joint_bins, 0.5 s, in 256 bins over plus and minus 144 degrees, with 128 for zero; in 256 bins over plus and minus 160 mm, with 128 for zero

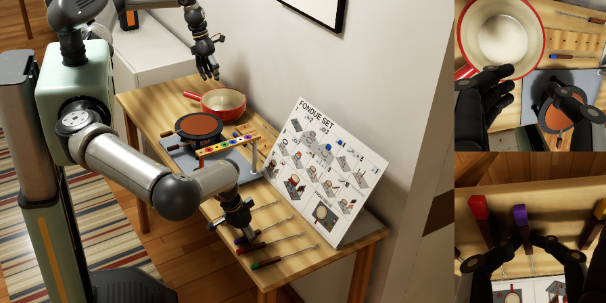R joints 99 57 -124 122 -47 -21 36, 493 -244 18, 31 16 -94, -35 93 4, 8, tips 0 -19 143, 23 97 134, 0 6 143, -23 94 136. L joints 134 83 -125 108 -78 14 -132, 485 425 204, 23 -23 -95, 32 -90 30, 42, tips 0 31 145, 23 -29 147, 0 -29 147, -23 -30 147. Torso joints 724. Base. Camera 265 -1345 1135, 12 80 -59, 99 -16 -1

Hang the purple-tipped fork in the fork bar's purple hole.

129 128 129 129 127 129 129 0 128 128 128 128 128 128 128 127 128 128 122 132 128 128 128 128 128 128 128 85 128 128 128 128 128 128 128 128 128 128 128 128 128 128 128 128
